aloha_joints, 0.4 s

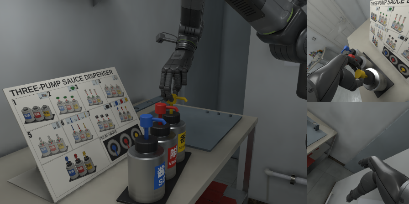R joints -55 145 54 48 138 -65 -31, 630 -316 370, 0 0 -100, 83 56 0, 96, tips 15 -12 123, 21 106 124, 4 106 125, -13 107 122, -28 104 102. L joints 2 127 -18 130 99 -92 159, 205 481 207, -4 0 -100, 63 -77 -3, 27, tips 15 -27 124, 24 -69 125, 6 -68 125, -10 -42 56, -22 -42 51. Torso joints 331. Base. Camera -547 831 421, 90 -35 -27, -36 -93 0
[0.030, 2.212, -0.307, 2.266, 1.726, -1.613, 2.781, 0.28, 0.015, -0.027, 0.124, 0.024, -0.069, 0.125, 0.006, -0.068, 0.125, -0.010, -0.042, 0.056, -0.022, -0.042, 0.051, -0.966, 2.525, 0.936, 0.832, 2.413, -1.135, -0.549, 1.00, 0.015, -0.012, 0.123, 0.021, 0.106, 0.124, 0.004, 0.106, 0.125, -0.013, 0.107, 0.122, -0.028, 0.104, 0.102, 0.331, 0.000, 0.000, 0.000]

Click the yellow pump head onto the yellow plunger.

[0.030, 2.212, -0.306, 2.266, 1.726, -1.613, 2.781, 0.47, 0.015, -0.017, 0.124, 0.024, -0.077, 0.125, 0.006, -0.077, 0.125, -0.010, -0.040, 0.061, -0.021, -0.040, 0.055, -0.966, 2.525, 0.936, 0.832, 2.413, -1.135, -0.549, 1.00, 0.015, -0.012, 0.123, 0.021, 0.106, 0.124, 0.004, 0.106, 0.125, -0.013, 0.107, 0.122, -0.028, 0.104, 0.102, 0.331, 0.000, 0.000, 0.000]
